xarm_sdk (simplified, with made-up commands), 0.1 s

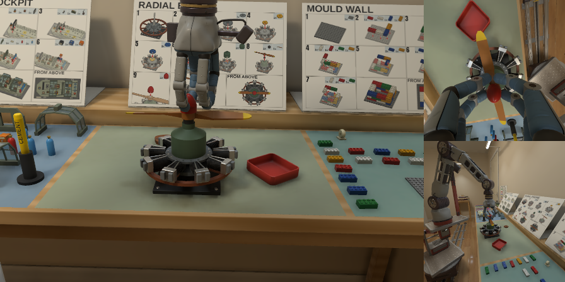R 737 194 159, 0 1 -100, -76 -65 -1, 2, tips 18 -12 142, 18 7 141, -18 19 145, -18 -21 146. Base. Camera 390 -319 355, 55 74 -40, 81 -59 2
arm.set_servo_cartesian([737.3, 194.3, 159.0, -179.6, 0.4, -49.2])
arm.set_gripper_position(16)
arm.move_thumb(18.4, -11.8, 141.7)
arm.move_index(18.4, 6.5, 140.7)
arm.move_middle(-18.4, 18.6, 145.1)
arm.move_ring(-18.4, -20.7, 145.8)
base.move(0.0, 0.0, 0.0)

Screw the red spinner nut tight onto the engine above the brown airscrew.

arm.set_servo_cartesian([737.4, 193.3, 157.8, -179.7, 0.2, -49.0])
arm.set_gripper_position(105)
arm.move_thumb(18.4, -13.2, 142.8)
arm.move_index(18.4, 10.1, 141.3)
arm.move_middle(-18.4, 6.7, 140.6)
arm.move_ring(-18.4, -6.2, 140.3)
base.move(0.1, -0.1, 0.0)
